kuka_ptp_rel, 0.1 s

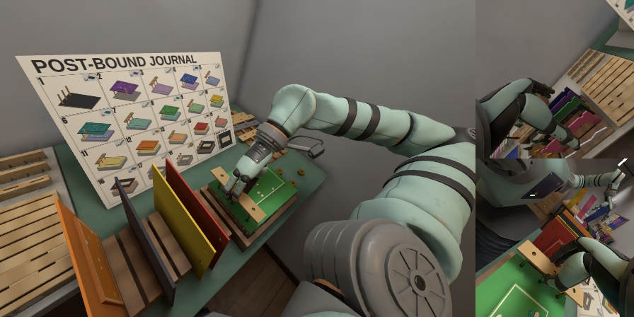R joints 124 124 -101 139 -57 76 97, 319 -251 118, -7 13 -99, -1 99 13, 23, tips 13 22 104, 18 58 106, 3 58 105. L joints 91 105 -31 134 131 -105 92, 430 270 233, 0 0 -100, -100 0 0, 81, tips 13 10 103, 18 -89 104, 3 -90 105. Torso joints 111. Base. Head -44 32. Camera 222 -63 412, 41 -59 -69, -66 -72 22

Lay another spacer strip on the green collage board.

R: PTP_REL {A1 -0.21, A2 -0.08, A3 -0.17, A4 0.07, A5 -0.03, A6 -0.35, A7 -0.06}
R: GRIP(7.9)
